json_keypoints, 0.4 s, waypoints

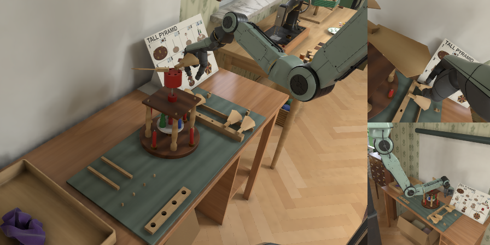R 681 -102 195, -2 8 -100, 100 5 -2, 9, tips 19 36 149, 21 75 150, 8 53 90, -13 48 79. Base. Camera 30 777 821, 48 -62 -62, -75 -66 8
{"arm": {"points": [683.0, -111.1, 315.1, 666.2, -102.8, 195.7, 694.9, -101.4, 195.2], "thumb": [19.3, 36.1, 149.2], "index": [20.9, 75.4, 149.8], "middle": [7.8, 52.5, 89.7], "ring": [-13.4, 48.1, 79.2]}, "base": [0.0, 0.0, 0.000]}

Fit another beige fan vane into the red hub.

{"arm": {"points": [677.5, -107.5, 187.8, 662.9, -104.3, 67.9, 691.6, -103.2, 67.8], "thumb": [19.3, 38.1, 148.2], "index": [20.7, 75.4, 149.8], "middle": [7.7, 52.5, 89.8], "ring": [-13.4, 48.6, 78.9]}, "base": [0.1, 0.0, 0.000]}
